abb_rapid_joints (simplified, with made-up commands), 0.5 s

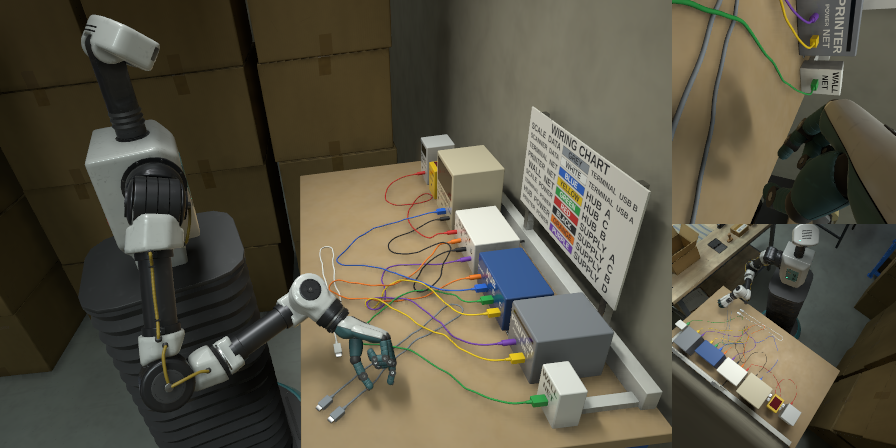R joints -19 33 122 -22 -78 13, 330 -476 903, -11 -71 -70, 99 -16 0, 15, tips 15 26 124, 15 68 126, 6 43 74, -10 40 66, -21 39 60. Torso joints 370. Base. Camera 111 -1040 1658, 24 81 -53, 93 -35 -10
MoveAbsJ [-19.1,32.9,122.5,-22.5,-77.6,12.7], v10, fine, tool0;
g_MoveTo 14.9;
Set_thumb [15.0,26.0,124.3];
Set_index [15.0,68.4,125.6];
Set_middle [6.2,43.4,74.2];
Set_ring [-9.9,40.0,65.9];
Set_little [-21.5,38.8,59.6];
Set_torso [370.1];
Set_base [0.0,0.0,0.0];

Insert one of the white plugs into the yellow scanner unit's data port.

MoveAbsJ [-19.8,34.6,121.8,-21.3,-76.8,14.4], v300, fine, tool0;
g_MoveTo 14.7;
Set_thumb [15.2,26.1,124.3];
Set_index [14.9,68.1,125.6];
Set_middle [6.1,43.5,73.9];
Set_ring [-10.0,40.3,65.3];
Set_little [-21.3,38.7,59.7];
Set_base [-1.3,122.4,0.7];
